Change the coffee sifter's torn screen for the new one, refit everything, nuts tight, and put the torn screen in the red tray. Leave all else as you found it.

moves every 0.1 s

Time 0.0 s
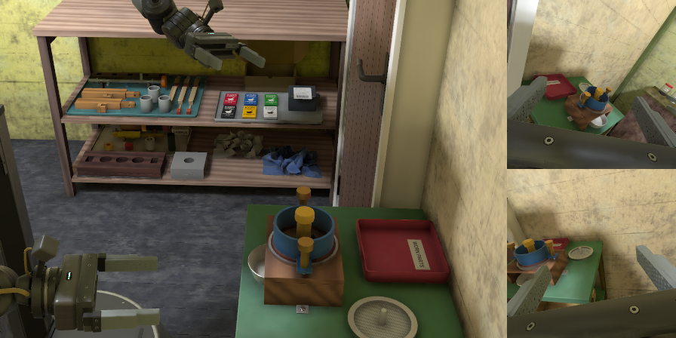C532 R465652411598510514515491402110e360589406 L493627553563509423425478437110e411591648

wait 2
L500502500
R500499500e498501498 L500504500e500504500
Re496502496 L500507500e500507500
Re495503494 L500508500e500509501
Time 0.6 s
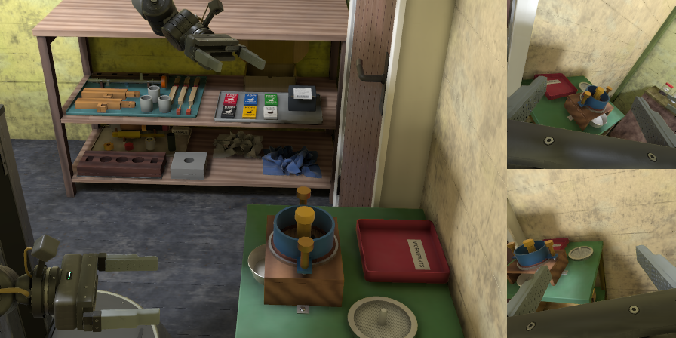C532 R465652411598510514515491402110e359590406 L493629553563509423425478437110e411592648

Re495504494 L500510500e500510501
Re495505493 L500512500e500512500
Re494506493 L500514500e500515500
Re493506492 L500516500e500516500
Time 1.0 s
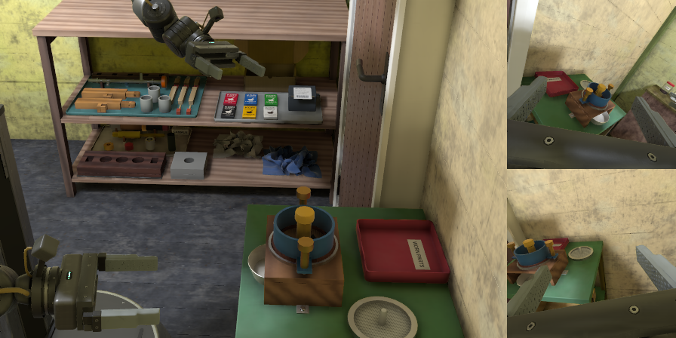C532 R465652411598510514515491402110e358591403 L493633553563509423425478437110e411596648

Re493507491 L500518500e500518500
Re493507490 L500519500e500520500
Re493508489 L500520500e500521500
Re493508489 L500522500e500523501
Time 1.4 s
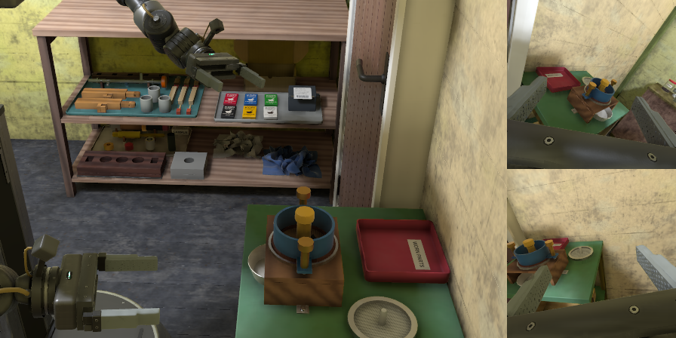C532 R465652411598510514515491402110e355594400 L493640553563509423425478437110e411604648

Re493508489 L500523500e500523501
Re494509489 L500525500e500524500
Re494508489 L500525500e500524500
R500499500e495508489 L500526500e500524499
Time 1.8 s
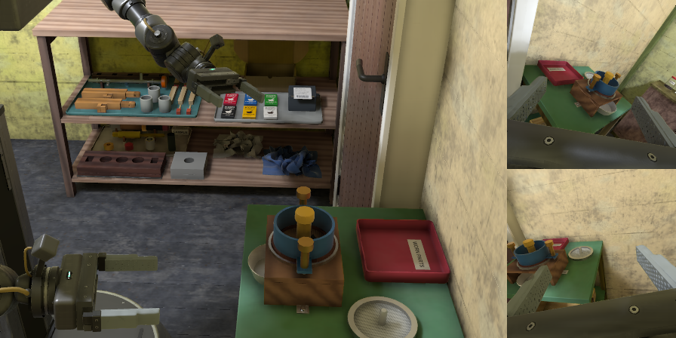C532 R465652411598510514515491402110e353597396 L493649553563509423425478437110e411613648

Re495508489 L500526500e500524499
Re496508490 L500526500e499524499
Re496508490 L500526500e499525499
Re497508490 L500525500e499525499
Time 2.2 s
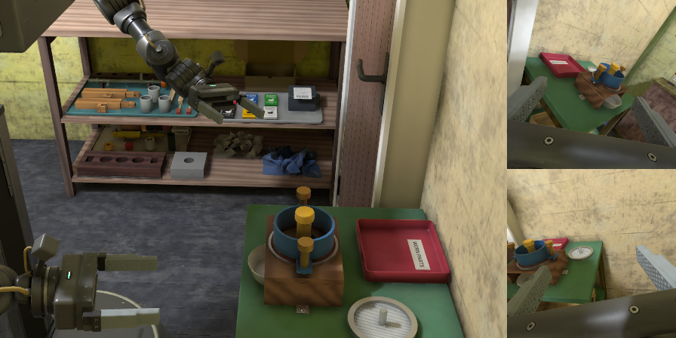C532 R465651411598510514515491402110e351600392 L493659553563509423425478437110e411622647

Re497508490 L500524500e500524500
Re498508490 L500524500e500524500
R500500500e498508490 L500525500e500524500
Re498507490 L500524500e500524500
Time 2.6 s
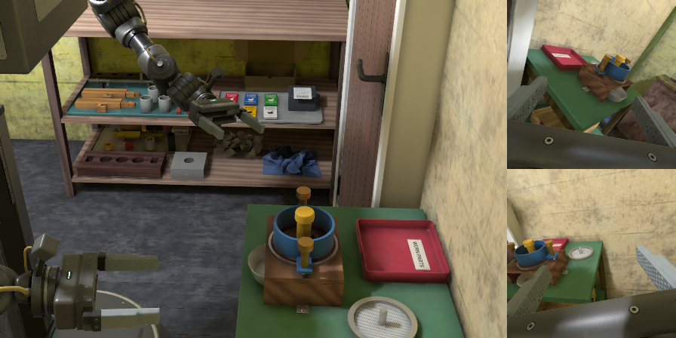C532 R465651411598510514515491402110e350603388 L493668553563509423425478437110e411631647

Re499507491 L500524500e500524501
Re499507491 L500522500e500523501
Re500507491 L500521501e500522502
R500500500e500506491 L500519501e500522502
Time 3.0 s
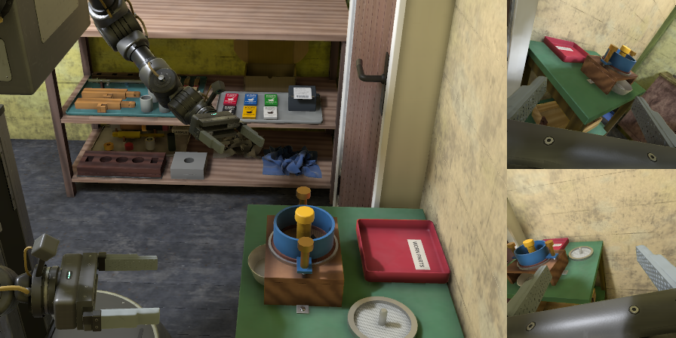C532 R465651411598510514515491402110e350605384 L493677553563509423425478437110e411640648

Re501506491 L500518500e500521502
Re501505493 L500516500e500518501
Re500504495 L500514500e500515501
R500500500e500504496 L500513500e500512500
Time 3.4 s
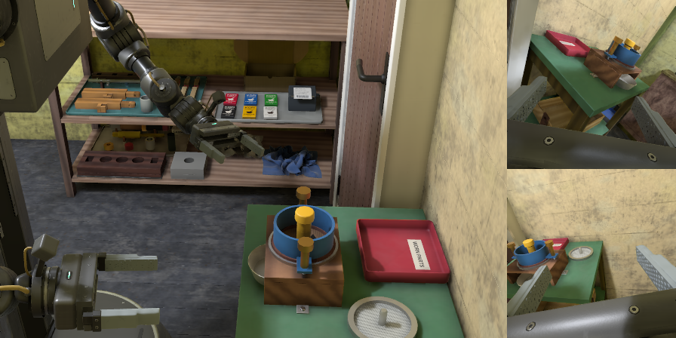C532 R465651411598510514515491402110e350607381 L494683553563509423425478437110e411647648

R500501500e500504497 L499511500e500511500
Re501503497 L500509500e500508500
L500506500e500506500
L500504500e500504500
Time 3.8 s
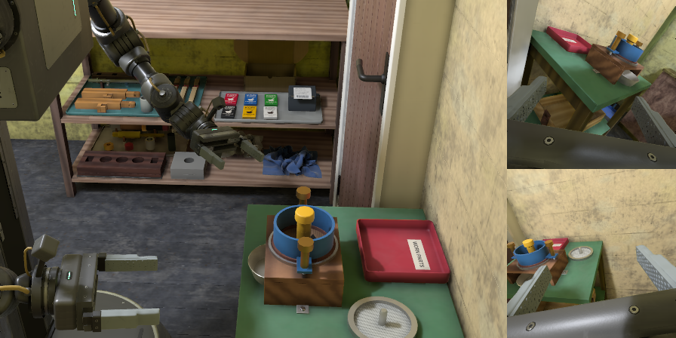C532 R465652411598510514515491402110e350608380 L493687553563509423425478437110e411650648

hold
hold
hold
R503500504500499501500
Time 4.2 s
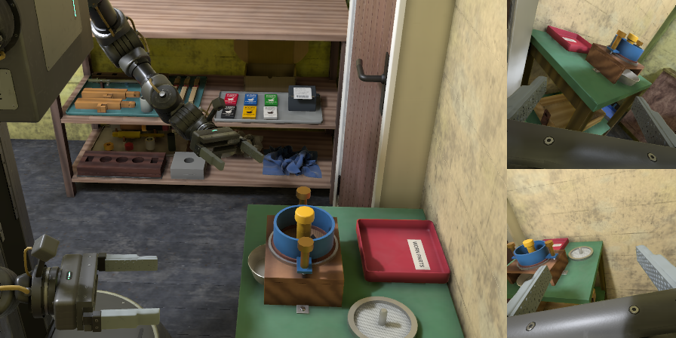C532 R465652411598510514515491402110e350608380 L493687553563509423425478437110e411651648

R507499509499498503500
R514498518498496506500
R521496526497494509500
R528495535496492512500
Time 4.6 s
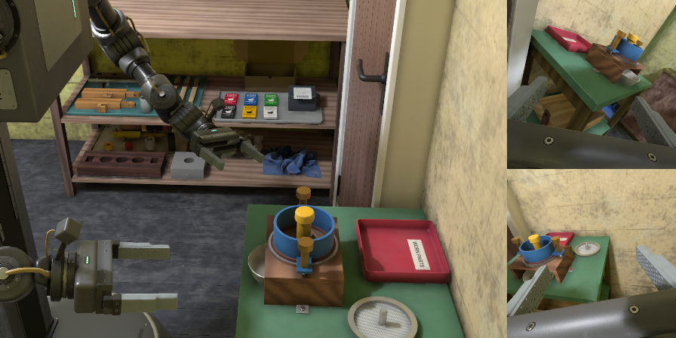C532 R471650418596519519521490403110e356607377 L493687553563509423425478437110e411651648

R532494540496490515500
R531494540496490515500
R528494537496491514500
R525495533496492512500
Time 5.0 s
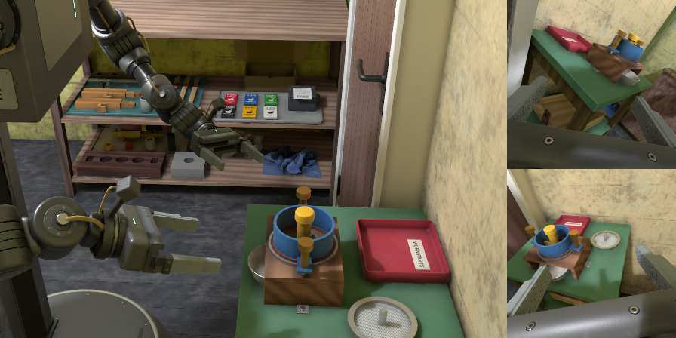C532 R482648433588537529535490407110e375604370 L493687553563509423426478437110e411651648

R522495530497493511500
R520496527497493510500
R519496526497493510500
R520495525497493510500
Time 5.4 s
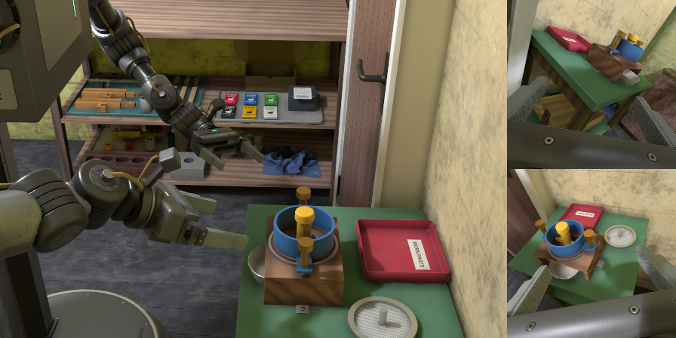C532 R490647443580549534544491411110e391607369 L493687553563509423425478437110e411651648

R520495525497494510500
R520495525497494509500
R521495527497493510500
R523495530497492511500
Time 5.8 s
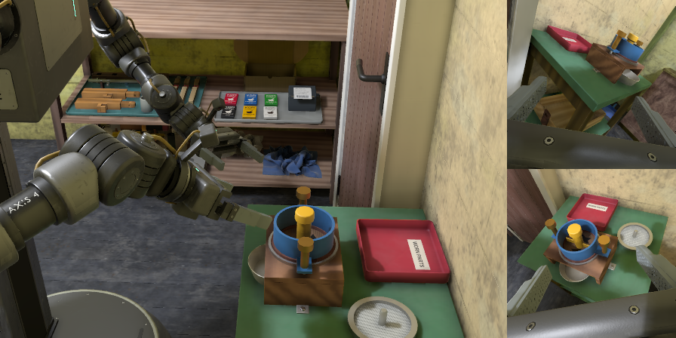C532 R498645453570560539552494415110e411614373 L493687553563509423425478437110e411651648

R525494532496492512500
R525493532496492513500
R523493530496492512500e568483528
R518494524497494510500e551479521
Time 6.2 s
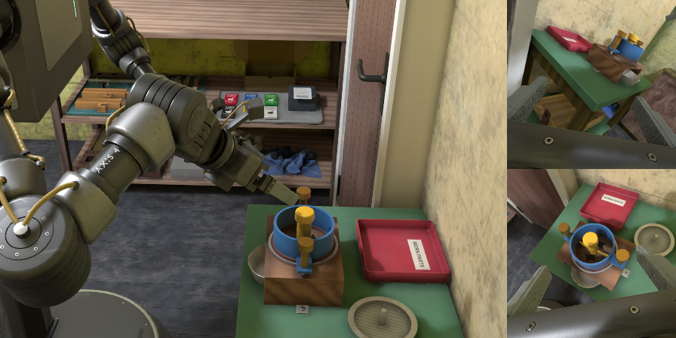C532 R507643465556571542561499421110e438613383 L493687553563509423426478437110e411651648

R512496516497496506500e533481513
R506497508498498503500
R502499503
hold
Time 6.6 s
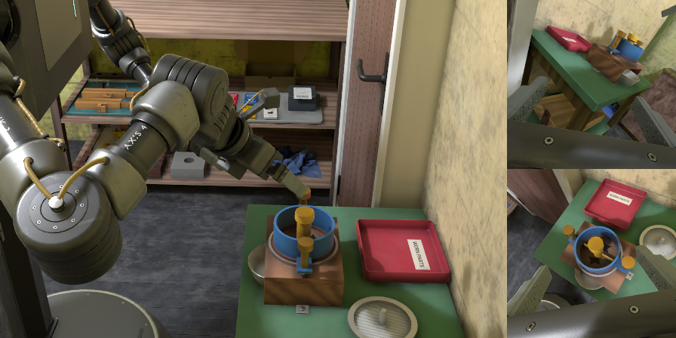C532 R509642468552574542563500422110e447608387 L493687553563509423425478437110e411651648

hold
R500498499500501501500
R499496499499502503500e508487501
R499494497496505505500e517474504
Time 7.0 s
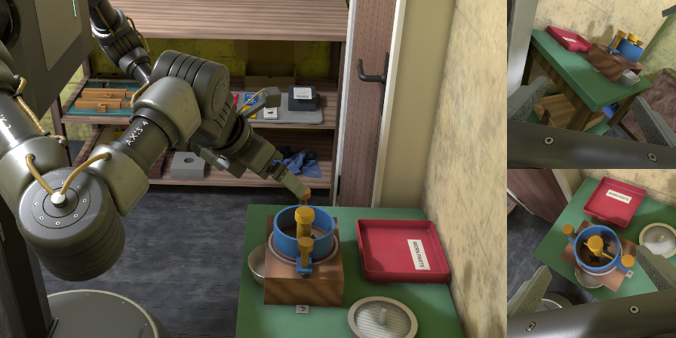C532 R509641468551576540562500421110e448607387 L493687553563509423425478437110e411651648

R499493495494508508500e524467508
R501497493493511511500e528466514
R504503492492513513500e530466518
R508510491492513514500e529467521
